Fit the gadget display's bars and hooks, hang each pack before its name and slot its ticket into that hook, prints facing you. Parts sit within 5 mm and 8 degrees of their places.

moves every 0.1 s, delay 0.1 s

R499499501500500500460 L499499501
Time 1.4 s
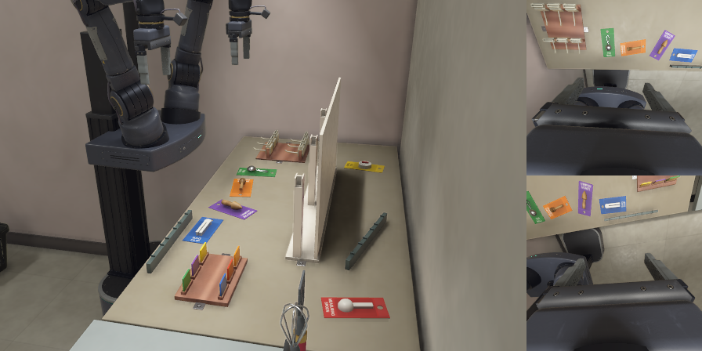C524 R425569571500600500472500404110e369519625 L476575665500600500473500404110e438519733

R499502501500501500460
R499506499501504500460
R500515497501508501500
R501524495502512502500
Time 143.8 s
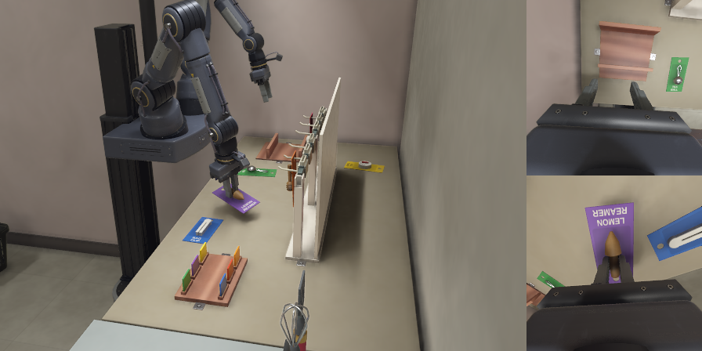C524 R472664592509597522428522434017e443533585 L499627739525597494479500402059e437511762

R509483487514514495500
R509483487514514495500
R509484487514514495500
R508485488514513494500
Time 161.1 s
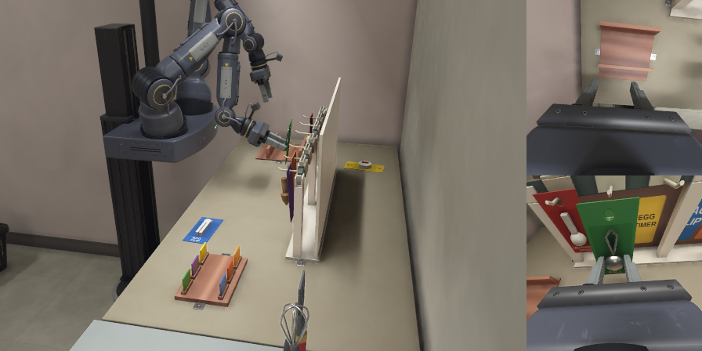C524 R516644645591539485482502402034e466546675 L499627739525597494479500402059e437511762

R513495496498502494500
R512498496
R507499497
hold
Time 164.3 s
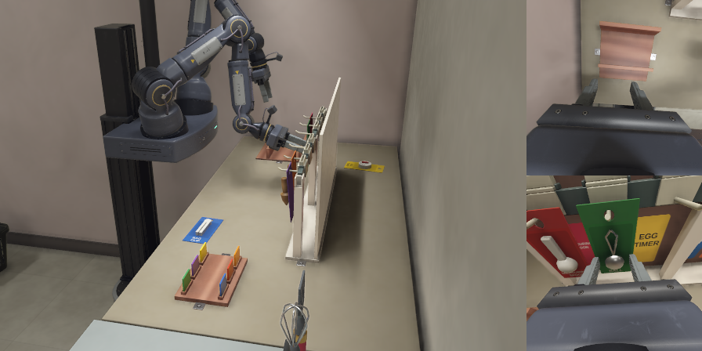C524 R533644641593531480479500402054e471551674 L499627739525597494479500402059e437511762

R482493502500500501500
R475490503500500502500
R473490498500500505500
R477491490501500510500
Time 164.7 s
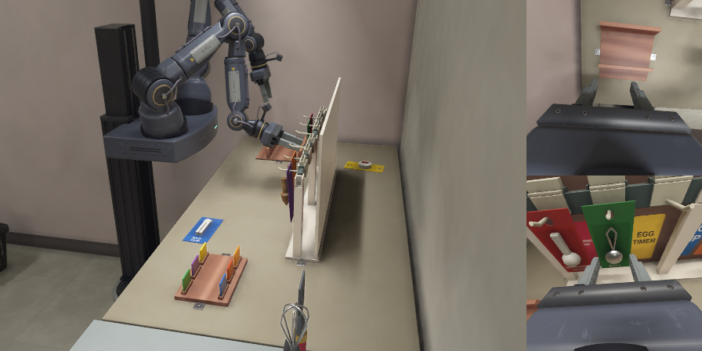C524 R526642642592533480479500402054e468547675 L499627739525597494479500402059e437511762

R481492482501500515500
R483493476501500518500
R484495470502500519500
R483496464503501520500
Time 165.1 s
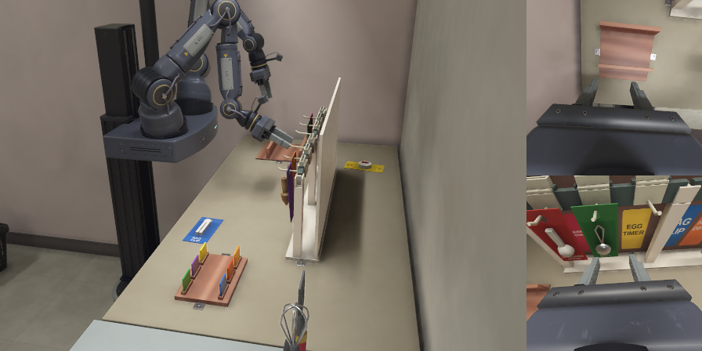C524 R518639636585550481480497402054e462534665 L499627739525597494479500402059e437512762

R480497457503501520500
R477497452503501520500
R474496448504501519500
R471495449504501517500
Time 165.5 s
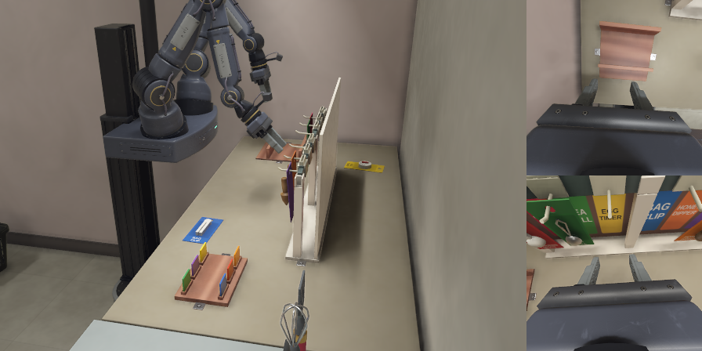C524 R510637619567573483480496402054e452520641 L499627739525597494479500402059e437512762

R468494451504501516500
R464491454504501515500
R460488456505501515500
R458487461505501514500
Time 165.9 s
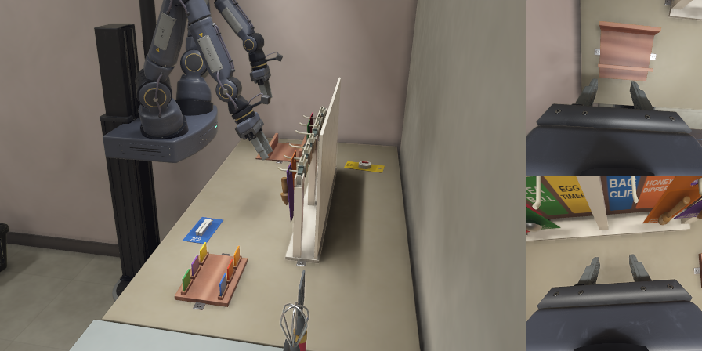C524 R497635599548587487480497402054e436514616 L499627739525597494479500402059e437512762

R456485463504500513500
R459486468504500512500
R466488474503500509500
R477492483502500506500
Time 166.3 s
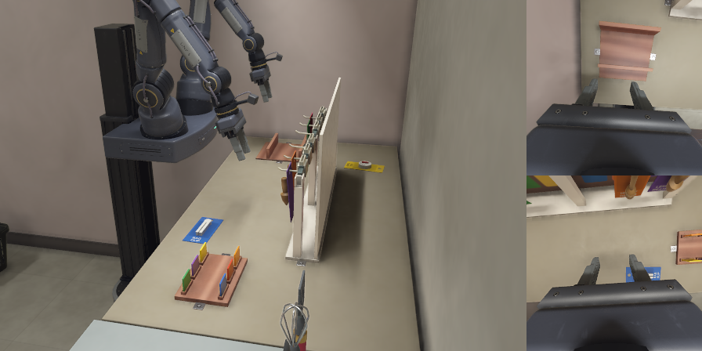C524 R480629583531595493480499402054e415512604 L499627739525597494479500402059e437512762

R486496490501500504500
hold
hold
hold
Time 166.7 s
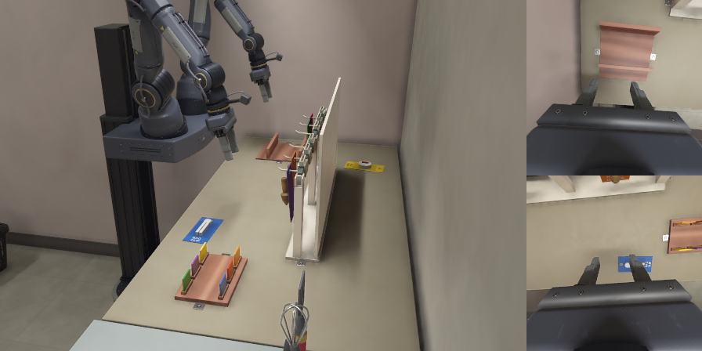C524 R473627578525597495480500402054e411512604 L499627739525597494479500402059e437512762

B501500500
B510499500
B525499500
B540499500
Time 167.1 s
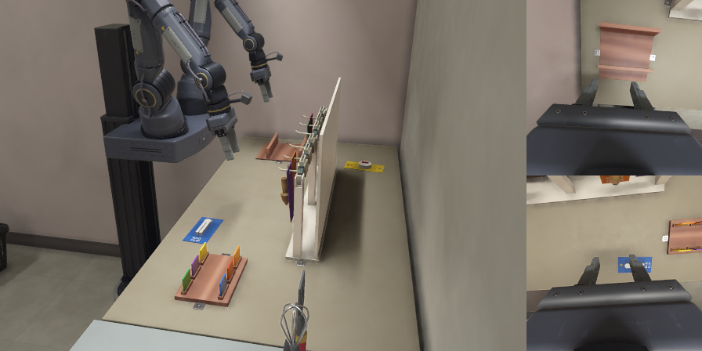C524 R475627578526597495480500402054e413512604 L501627739525597494479500402059e439512762

B549499500
B549498499
B541498499
B524499500
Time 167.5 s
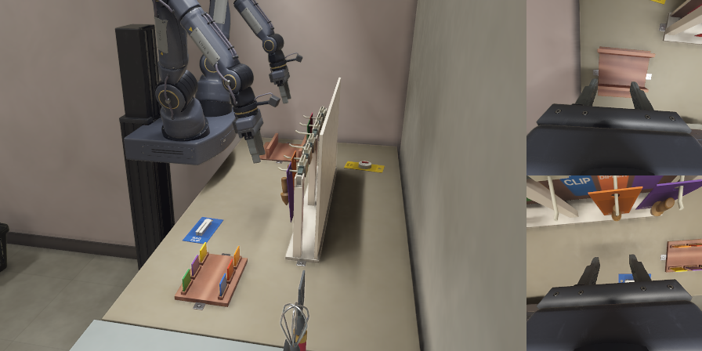C524 R495627573525597495480500402054e431512599 L521628733525597494479500402059e457512758

hold
hold
hold
hold
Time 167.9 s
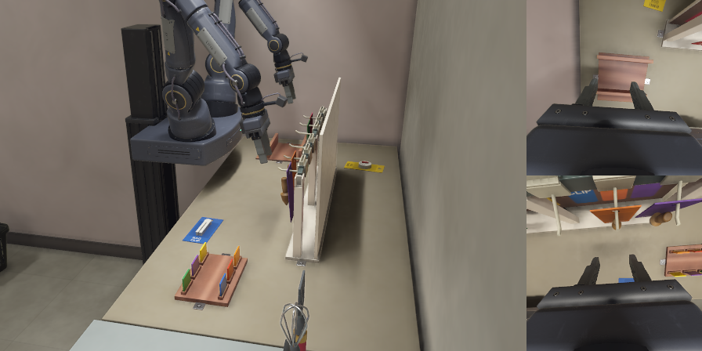C524 R497627572525597495480500402054e436512598 L524627733525597494479500402059e462511756

hold
hold
hold
hold
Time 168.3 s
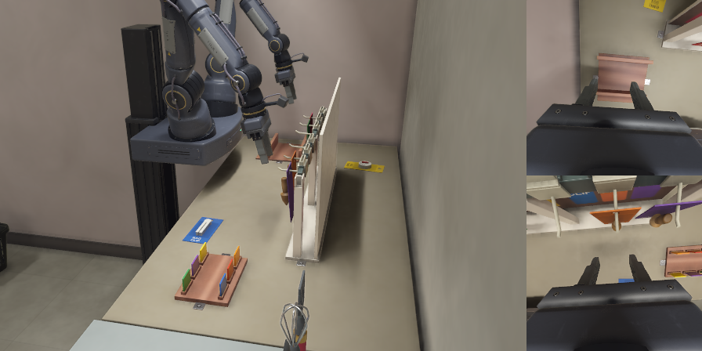C524 R498627572525597495480500402054e436512598 L525627733525597494479500402059e463512756

L501500499500500500511
L506502497500501502500
L514505492500502504500
L524509487500503506500
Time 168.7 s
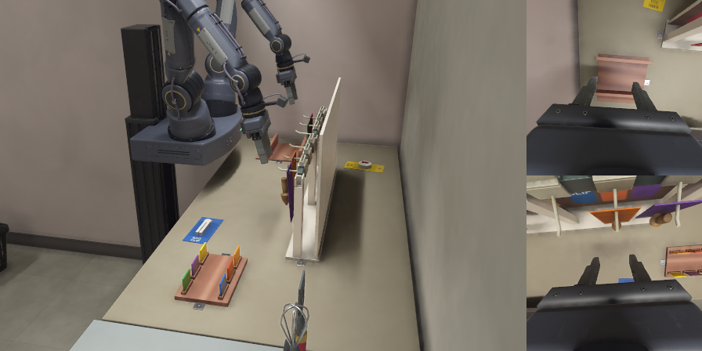C524 R498627572525597495480500402054e436512598 L526628732523597494478499402070e465512756

L533511481500504507500
L540512477501504507500
L543512474501504507500
L543512473501504506500
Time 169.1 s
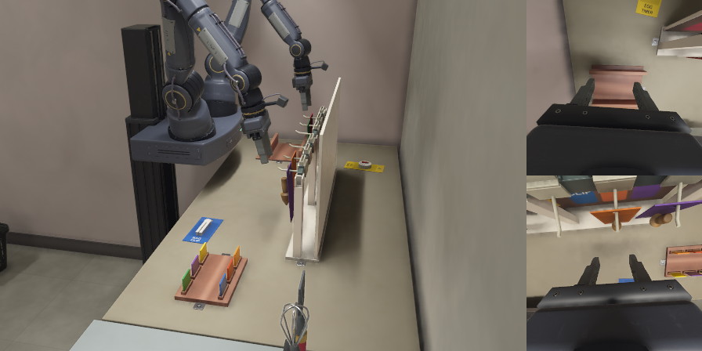C524 R498627572525597495480500402054e436512598 L541633723513599494473498404070e484516754

L543512472501503505500
L542512473502502504500
L542514471502502503500
L541515472502502503500
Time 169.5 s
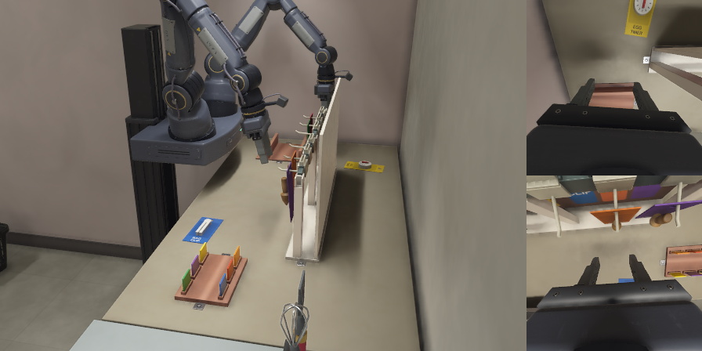C524 R498627572525597495480500402054e436512598 L559638712504600496470498405070e504527746

L540516471501502502500
L539518471501501501500
L539521471502501501500
L537524471
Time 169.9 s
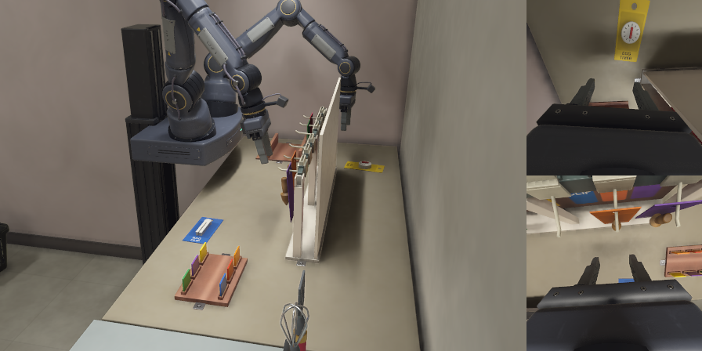C524 R498627572525597495480500402054e436512598 L576646699500600498467499405070e520540735

L534527471501501500500
L530530472
L524532476
L516534485
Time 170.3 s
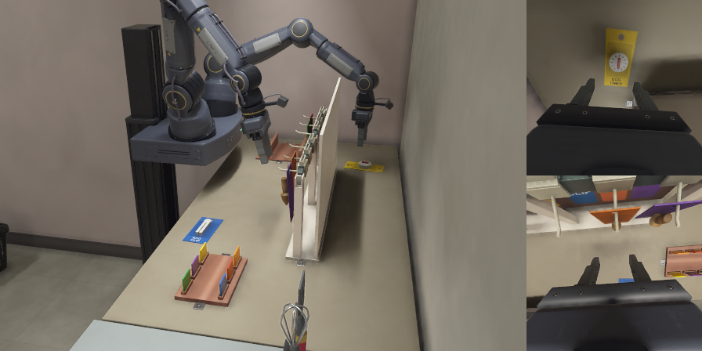C524 R498627572525597495480500402054e436512598 L590658687499600500466500406070e530559722

L508531493
L503523498
L500514500
hold
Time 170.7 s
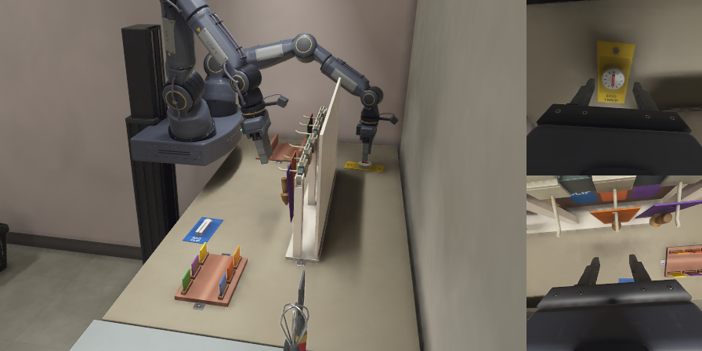C524 R498627572525597495480500402054e436512598 L593670683499600500466500406070e534572716

L499501501
hold
hold
L499499501
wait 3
L499503501
L498507502
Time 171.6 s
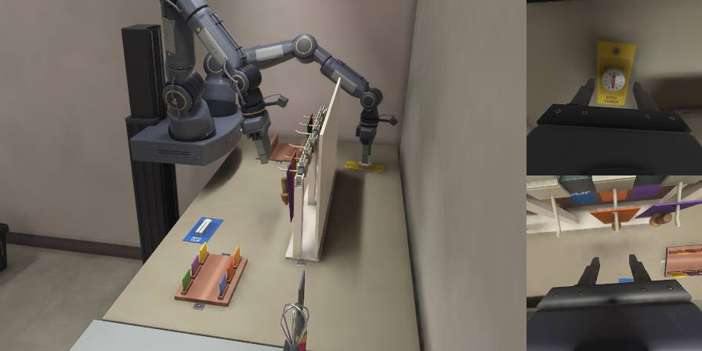C524 R498627572525597495480500402054e436512598 L593671684500600500466500406070e534572717

L498513503
L499516502500500499500
L499515501
L499510501500500500496
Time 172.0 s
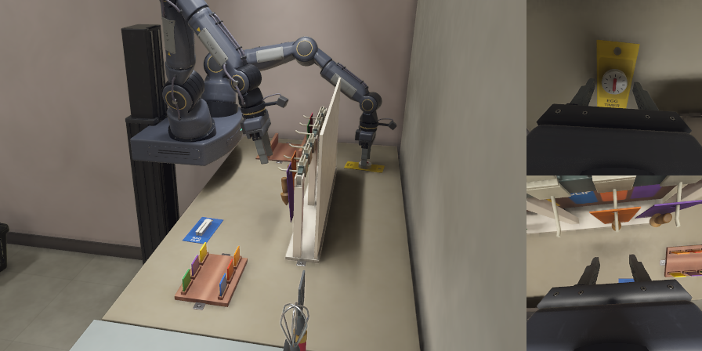C524 R498627572525597495480500402054e436512598 L593676684500600500466500406070e534575716

L499505501
hold
L499500500
L499499500500500499496
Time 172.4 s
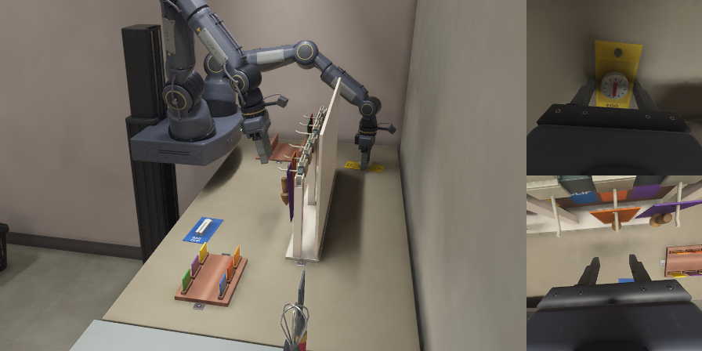C524 R498627572525597495480500402054e436512598 L593679684500600500466500406068e535578716

L499499500500500499496
L499499501500501500496
L500500501500501500496
L500500501500500500496
